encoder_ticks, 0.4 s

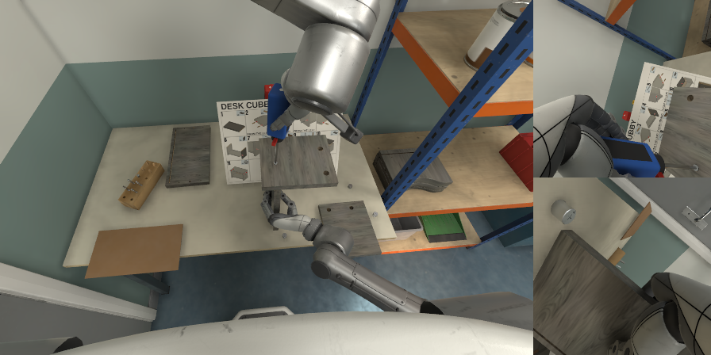R joints -4 30 -48 109 40 4 -118, 501 -65 928, 98 19 2, -19 98 -9, 11, tips 16 34 133, 25 62 136, 8 62 136, -11 61 132. L joints 117 23 -92 107 -112 84 -106, 506 -73 1235, 24 42 -87, -88 47 -1, 35, tips 14 -24 133, 23 -75 136, 6 -75 136, -13 -73 131. Torso joints 899. Base. Head -5 56. Camera 123 -8 1586, 56 -5 -83, -9 -100 0
1999,2389,1500,3292,2503,2099,704,11,16,34,133,25,62,136,8,62,136,-11,61,132,3374,2312,1003,3269,769,2999,847,35,14,-24,133,23,-75,136,6,-75,136,-13,-73,131,899,0,0,2048,1990,2684

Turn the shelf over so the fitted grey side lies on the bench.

2018,2411,1478,3292,2512,2108,713,1,19,87,101,18,24,112,5,43,126,-11,47,125,3367,2319,998,3286,756,2984,841,20,23,-82,101,21,-38,119,6,-53,127,-11,-63,129,899,0,0,2048,1990,2684
